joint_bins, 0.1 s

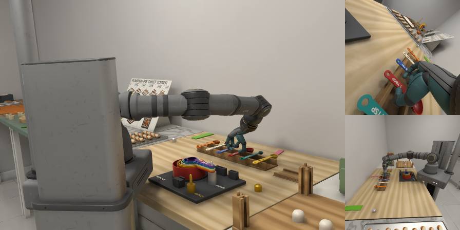R joints 88 90 76 53 -44 77 -90, 397 -378 32, 0 0 -100, 68 73 0, 17, tips 14 19 90, 14 60 91, 5 37 63. Torso joints 596. Base. Camera -929 -365 444, 97 17 -19, 16 -99 -6

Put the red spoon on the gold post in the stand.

128 130 131 128 125 129 129 53 128 128 128 128 128 128 128 128 128 128 128 128 128
